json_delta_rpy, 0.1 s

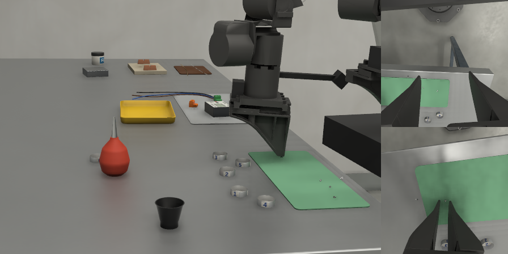R 379 -193 19, 4 -2 -100, 34 94 -1, 14. L 271 27 107, 3 0 -100, -3 100 0, 75. Camera 808 701 313, -28 -93 -26, -96 28 3

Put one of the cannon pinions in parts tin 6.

{"right": {"position": {"x": 0.4, "y": 0.2, "z": -1.6}}}
